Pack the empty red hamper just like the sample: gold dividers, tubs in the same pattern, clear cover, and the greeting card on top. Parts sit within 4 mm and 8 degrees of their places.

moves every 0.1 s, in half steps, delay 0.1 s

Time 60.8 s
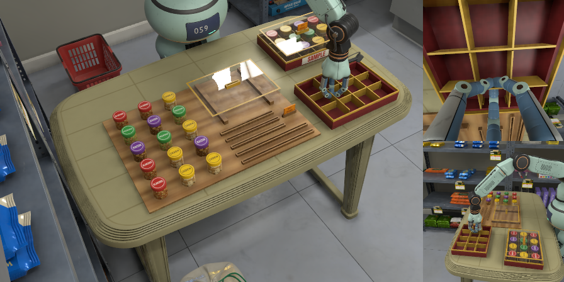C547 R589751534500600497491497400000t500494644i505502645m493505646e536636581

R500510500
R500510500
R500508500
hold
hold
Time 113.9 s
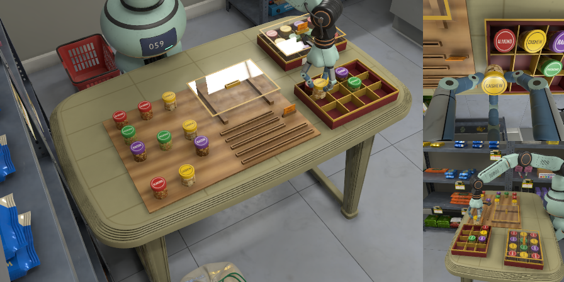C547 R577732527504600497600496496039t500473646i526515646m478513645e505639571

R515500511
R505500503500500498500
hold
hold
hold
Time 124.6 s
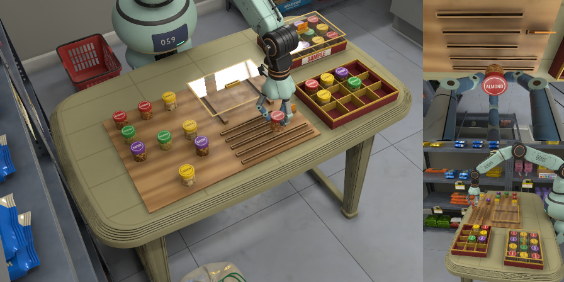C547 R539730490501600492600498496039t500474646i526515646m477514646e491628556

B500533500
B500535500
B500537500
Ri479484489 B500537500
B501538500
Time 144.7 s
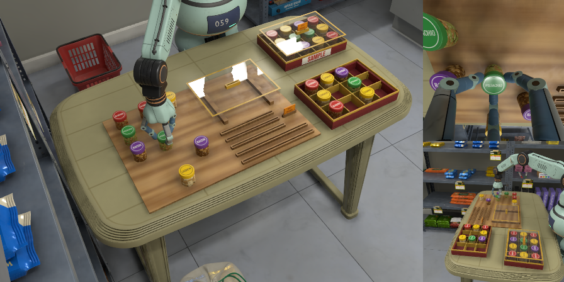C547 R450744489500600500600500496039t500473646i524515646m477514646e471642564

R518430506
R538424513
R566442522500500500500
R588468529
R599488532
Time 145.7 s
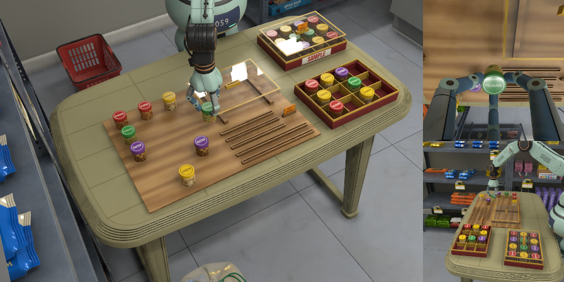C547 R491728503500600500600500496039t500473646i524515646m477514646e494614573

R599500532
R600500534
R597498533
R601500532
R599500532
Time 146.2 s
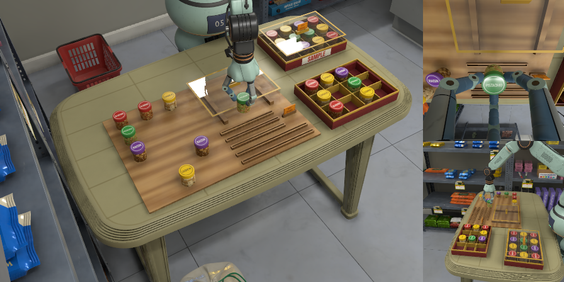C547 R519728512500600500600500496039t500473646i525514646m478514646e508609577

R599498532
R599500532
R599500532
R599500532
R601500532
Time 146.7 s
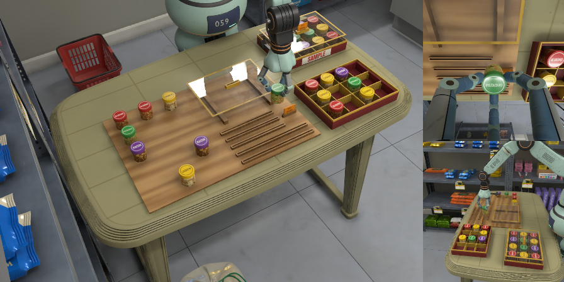C547 R544728520500600500600500496039t500473646i525514646m478514646e519609581

R602500534
R602500534t500518493i476486488m521487489
R599500532
R599500532
R597500531
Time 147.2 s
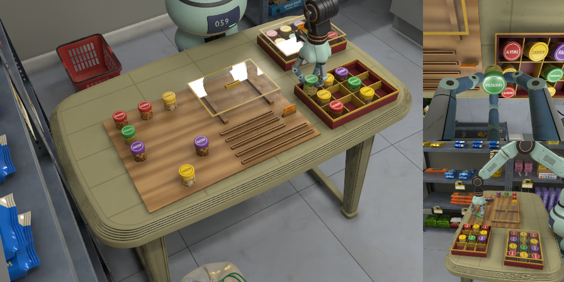C547 R574728530500600500600500496039t500473646i525514646m477514646e535613587

R590500529
R575500526
R561500520500500500500
R543500514
R532500510
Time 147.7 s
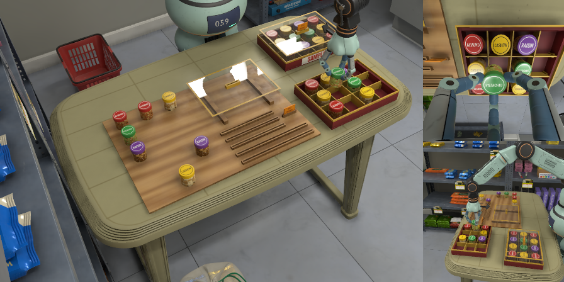C547 R594728536499600500600501496039t500473646i525514646m477514646e545618590

R516500504
hold
hold
hold
hold
R500516498502500500500
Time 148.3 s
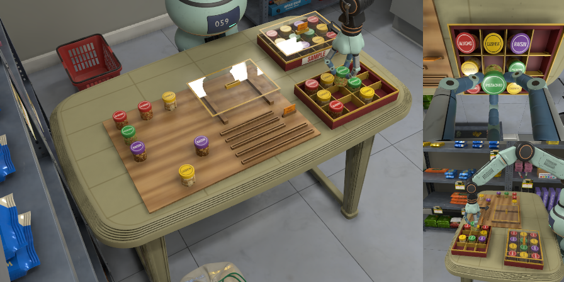C547 R596728537500600500600500496039t500473646i525514646m477514646e546619590

R500534498
R501546498502500500500
R500552498
R498550500
R500544500
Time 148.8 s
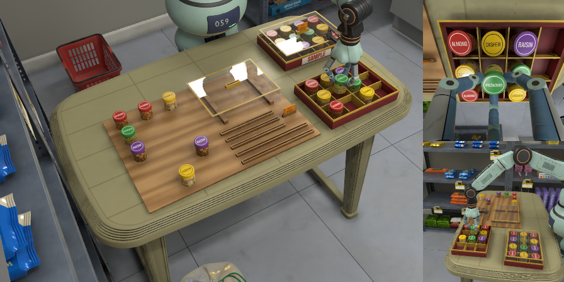C547 R595739537500600502600500496039t500473646i525514646m477514646e548627587

R500532500
R500524500t500514495i481489491m516490492
R500514500t500505499i493496498m506496498
R500506500t500499500i501500500m499501500
Rt500497500i503502500m497502500
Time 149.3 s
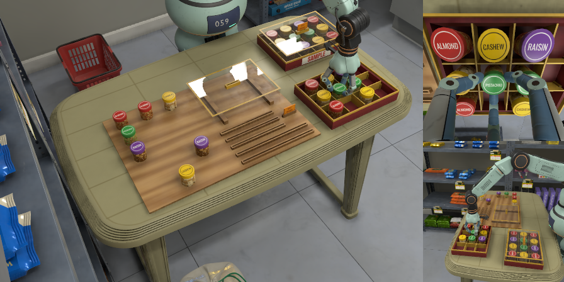C547 R596746537500600501600500496040t500472647i525515646m477514646e549631586

Rt500496500i504502500m496502500
Ri503502500m497502500
Rm497502500
R500496500t500498500m498501500
R498476500
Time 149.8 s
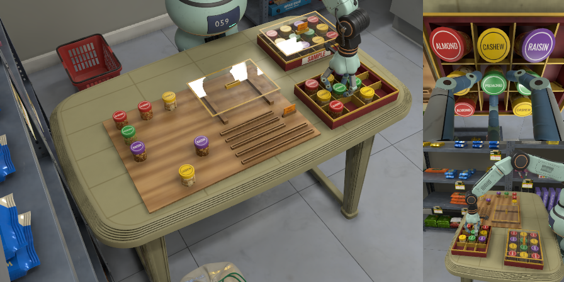C547 R596747537500600501600500496049t500468647i529517647m473516646e549631586

R492456500t500496500i502501500m497501500
R460458496m497501500
R424468495
R403482494
R391494493
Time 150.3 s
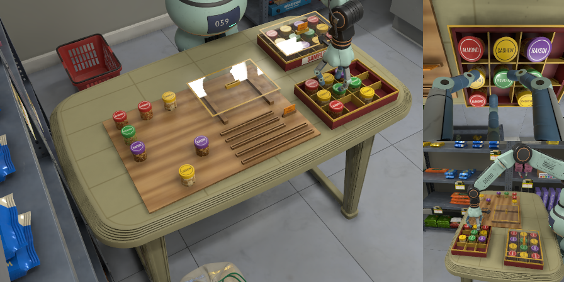C547 R584737536500600501600500496056t500463647i531518647m469518646e540618587

R389500493
R393500492
R390500491
R393498492
R391498493
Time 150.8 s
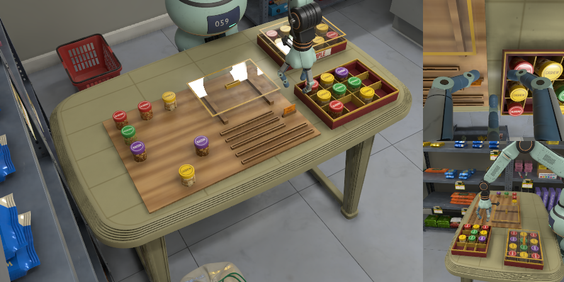C547 R557737534501600501600499496056t500463647i531518647m469518646e528610584

R393500492
R393500494
R391500493
R391500493
R393500492498500500500
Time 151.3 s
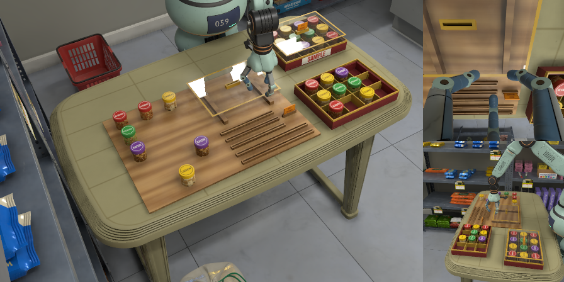C547 R526737532501600501600500496056t500463647i531518647m469518646e513605582

R393500492
R391500493
R391500493
R391500493
R393500492
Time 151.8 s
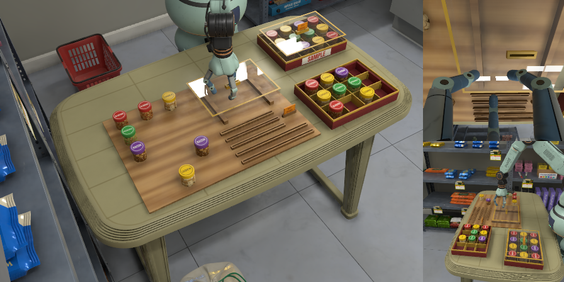C547 R493737530501600501600499496056t500463647i531518647m469518646e494604580

R391500493
R389500493
R390500491
R391500493
R391500493499500502500
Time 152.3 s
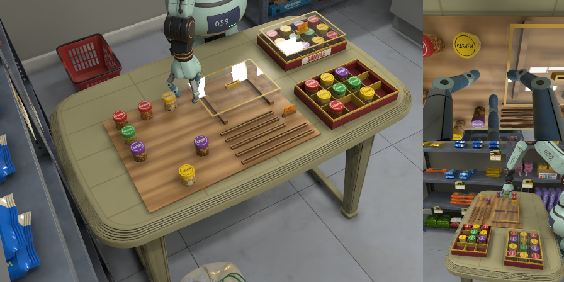C547 R466737528501600501600499496056t500463647i531518647m469518646e481606579

R395502492
R401500492
R416500495
R431500495
R451500496
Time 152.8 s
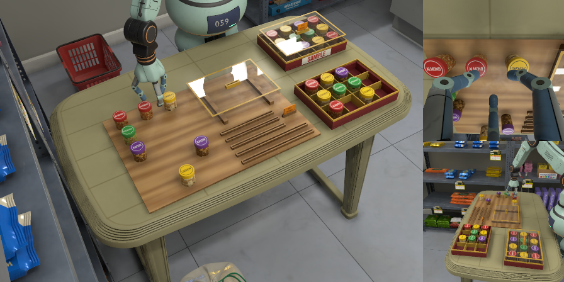C547 R437737526500600500600500496056t500463647i531518647m469518646e464612578

R466500496
R481500499
hold
hold
hold
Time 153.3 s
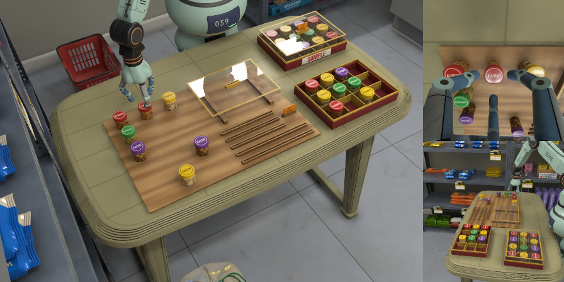C547 R430737525500600500600500496056t500463647i531518647m469518646e462613578

hold
R500520502
R502538501t500501500i499499500
R502540500t500505499i494496499m506497499
R500534500t500501500i499499500m501500500
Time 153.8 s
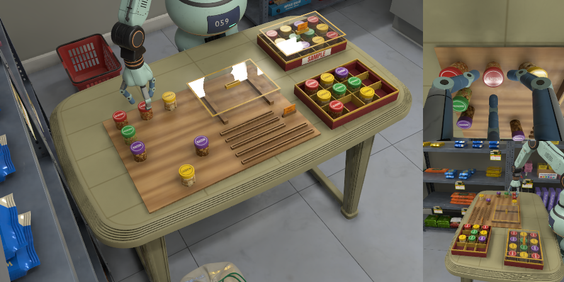C547 R431742526500600500600500496056t500464647i531518647m469518646e461617576

R500518500t500506498i492496498m507496498
R500506500t500499500i502501500m498501500
Rm498501501
Rt500503501i497499501m502499501
R500500500t500504501i497498501m503498501
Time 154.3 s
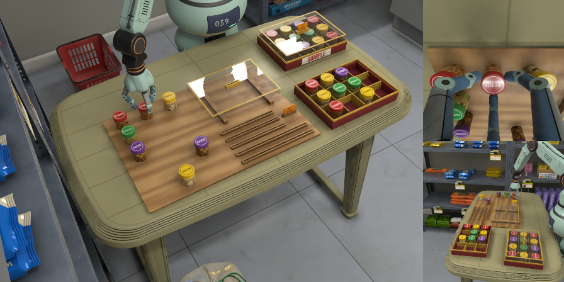C547 R431746526500600500600500496051t500466646i529516646m471517646e461618576

hold
Rt500505500i496497500m504498500
Rt500501500i500500499m504497500
Rm502499500
Rt500508497i490494496m508495497
Rt500515495i482489493m516491493
Rt500521492i475485488m523487488
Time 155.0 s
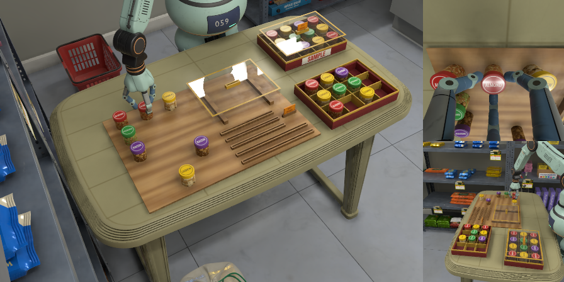C547 R431746526500600500600500496041t500471647i525514646m476514647e461618576

Rt500520492m523487488
hold
hold
R500476500i478486489
R504452501
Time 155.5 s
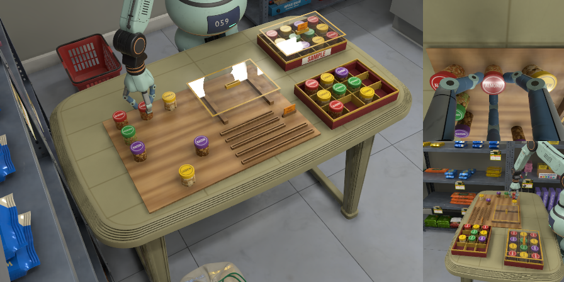C547 R431744526500600500600500496039t500472647i524514646m477514646e461617576

R520432505
R539424509
R568444516
R590470520
R601488522
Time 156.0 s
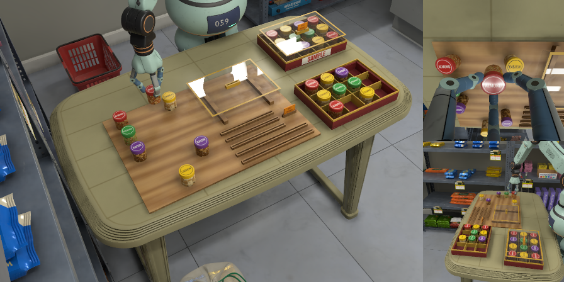C547 R442729528499600499600501496039t500472647i524514646m477514646e468605582

R605496523
R603500523
R603500523
R602500521
R602500521
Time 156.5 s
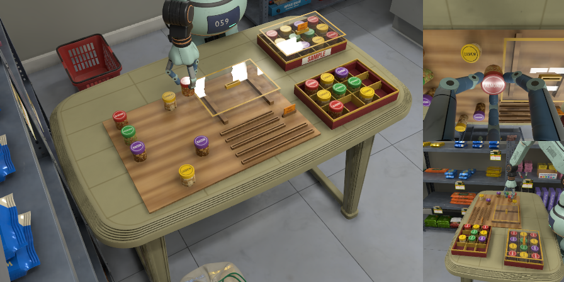C547 R474728535499600500600501496039t500472647i524514646m477514646e487596586

R602500521
R605500523
R605500525
R603500523
R605500523
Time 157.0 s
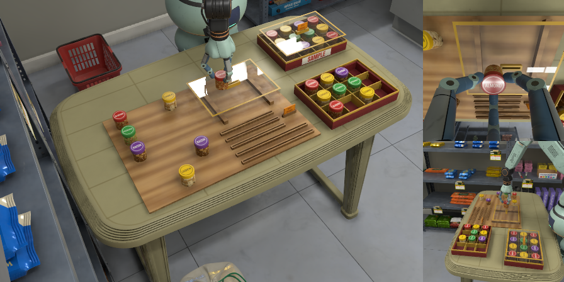C547 R502729541499600500600501496039t500472647i524514646m477514646e501593590

R605498523
R603498523
R603500523
R602500521i479485489m522486488
R602500521
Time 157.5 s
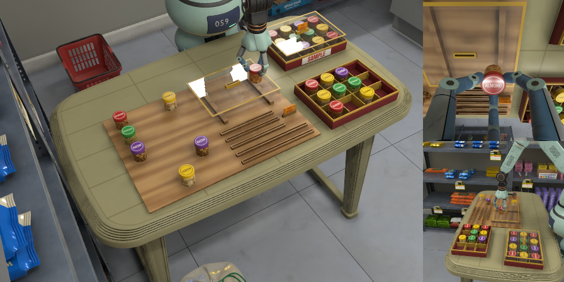C547 R531728548499600500600501496039t500472647i524514646m477514646e515594593

R602500521
R603500523
R605500523
R603502523
R605500523
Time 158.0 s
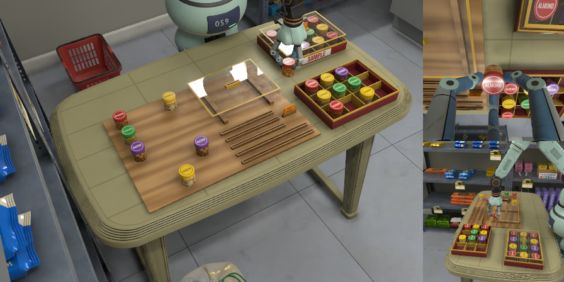C547 R560728554499600500600501496039t500472647i524514646m477514646e529597597

R605500523
R603500523
R602500521
R604500521
R602500521
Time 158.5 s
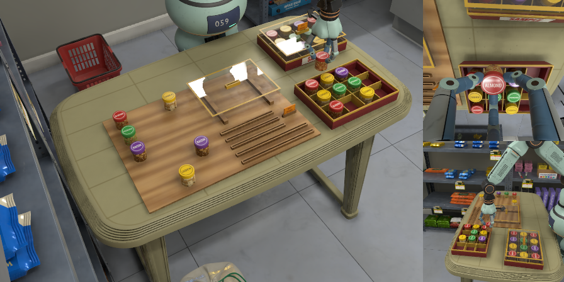C547 R589728560499600500600501496039t500472647i524514646m477514646e543604600

R596500521
R590500520
R579500517
R563500513
R546500511
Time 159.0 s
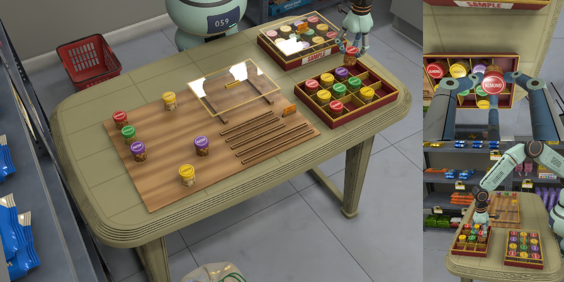C547 R612728565499600500600501496039t500472647i524514646m477514646e554614604

R533500508
R516500504
hold
R500500498
hold
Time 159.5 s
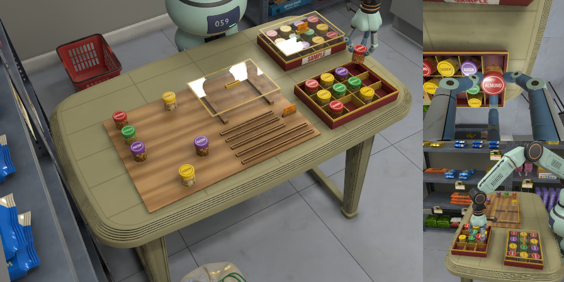C547 R617729566500600500600500496039t500472647i524514646m477514646e556616604

hold
hold
R500516500500500502500
R500534498501500504500
R501548498
R502552500
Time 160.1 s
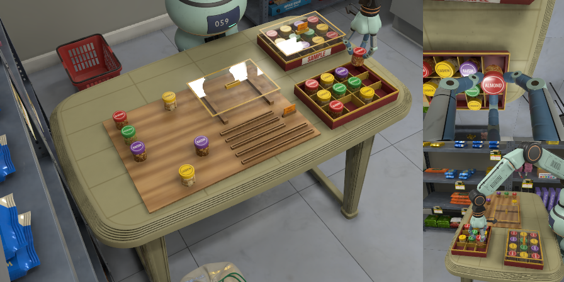C547 R616734566498600501600502496039t500472647i524514646m477514646e558621603

R500550500
R500544500500500500500
R500532500
R498524500t500515494i484489493m517490492
R500514500t500505498i494496498m506496498
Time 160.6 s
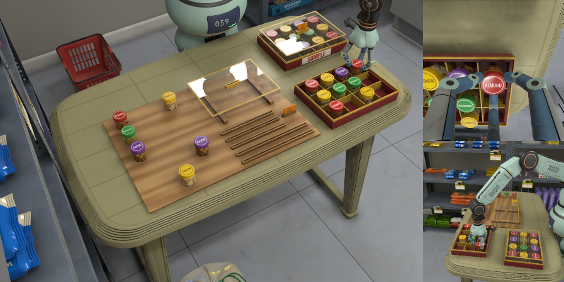C547 R617745566498600501600502496039t500472647i524514646m477514646e561627601

R500506500t500499500i501500500m499500500
Rt500497500i502502500m497502500
Rt500496500i504503500m496503500
hold
hold
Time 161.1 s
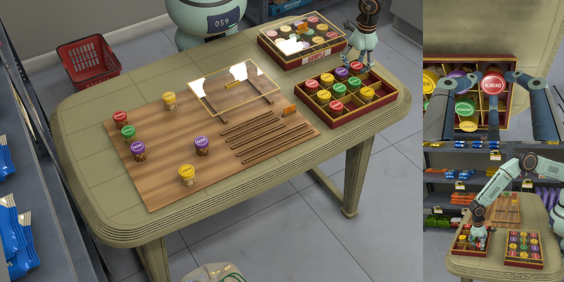C547 R617747566498600501600502496047t500468647i527516646m474516646e561628601

R500478500m498501500
R494458500t500497500i503502500m496502500
R464454495
R431464489
R411480484
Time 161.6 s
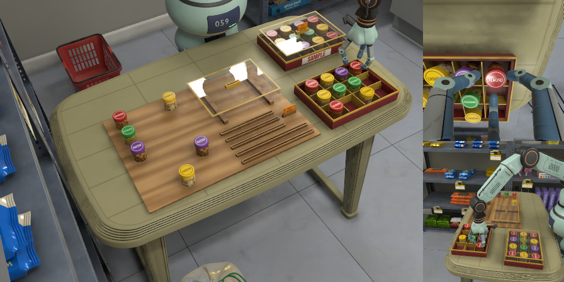C547 R611739565498600500600502496055t500464647i531518646m469518646e555618601

R400494482
R396500481
R396500481
R396498481
R396498481
